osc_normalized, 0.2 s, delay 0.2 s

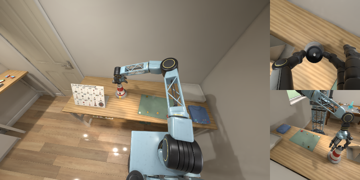R 796 431 271, 40 15 -90, 35 -94 0, 54, tips 0 -42 176, 30 99 175, 0 36 178, -30 95 176. Camera 16 206 1089, 63 2 -78, 3 -100 0

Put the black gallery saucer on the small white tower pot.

[0.002, -0.004, -0.002, 0.000, 0.000, 0.000, 0.48, 0.000, 0.000, 0.000, 0.000, 0.000, 0.000, 0.000, 0.000, 0.000, 0.000, 0.000, 0.000]
